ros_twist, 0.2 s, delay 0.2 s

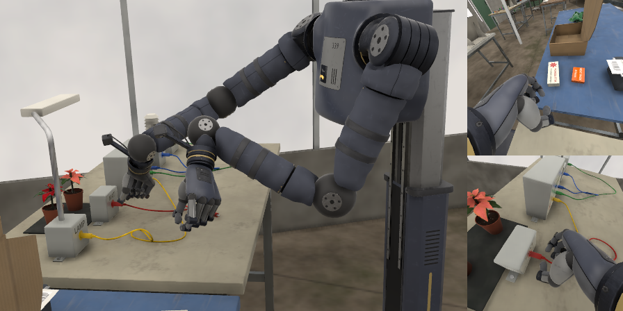R 617 -303 44, 45 -6 -89, -40 -91 -14, 13, tips 17 27 107, 17 67 108, 6 44 74, -10 40 66, -21 39 59. L 517 152 134, 43 5 -90, 13 -99 0, 13, tips 17 -28 106, 17 -67 108, 7 -44 74, -10 -40 66, -21 -40 59. Base. Camera 631 1190 571, -21 -94 -27, -97 23 -4

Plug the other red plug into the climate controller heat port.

right_twist: {linear: {x: -0.183, y: 0.032, z: 0.040}, angular: {x: -0.11, y: 0.12, z: 1.03}}
right_gripper: {position: 0.013}
right_thumb: {thumb_x: 0.000, thumb_y: 0.000, thumb_z: 0.000}
right_index: {index_x: 0.000, index_y: 0.000, index_z: 0.000}
right_middle: {middle_x: 0.000, middle_y: 0.000, middle_z: 0.000}
right_ring: {ring_x: 0.000, ring_y: 0.000, ring_z: 0.000}
right_little: {little_x: 0.000, little_y: 0.000, little_z: 0.000}
left_twist: {linear: {x: 0.000, y: 0.000, z: 0.000}, angular: {x: 0.00, y: 0.00, z: 0.00}}
left_gripper: {position: 0.012}
left_thumb: {thumb_x: 0.000, thumb_y: 0.000, thumb_z: 0.000}
left_index: {index_x: 0.000, index_y: 0.000, index_z: 0.000}
left_middle: {middle_x: 0.000, middle_y: 0.000, middle_z: 0.000}
left_ring: {ring_x: 0.000, ring_y: 0.000, ring_z: 0.000}
left_little: {little_x: 0.000, little_y: 0.000, little_z: 0.000}
cmd_vel: {linear: {x: 0.000, y: 0.000}, angular: {z: 0.00}}
